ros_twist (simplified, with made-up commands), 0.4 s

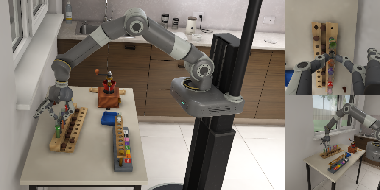R 709 -151 136, 7 -2 -100, 93 -35 7, 17, tips 0 -23 175, 30 109 169, 0 18 177, -30 111 168. Base. Camera 887 1380 1059, -33 -83 -45, -94 33 9

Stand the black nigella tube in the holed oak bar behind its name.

twist: {linear: {x: -0.031, y: 0.006, z: 0.147}, angular: {x: 0.00, y: -0.01, z: 0.02}}
gripper: {position: 0.002}
thumb: {thumb_x: 0.000, thumb_y: 0.000, thumb_z: 0.000}
index: {index_x: 0.000, index_y: -0.008, index_z: 0.005}
middle: {middle_x: 0.000, middle_y: 0.000, middle_z: 0.000}
ring: {ring_x: 0.000, ring_y: -0.024, ring_z: 0.016}
cmd_vel: {linear: {x: 0.000, y: 0.000}, angular: {z: 0.000}}
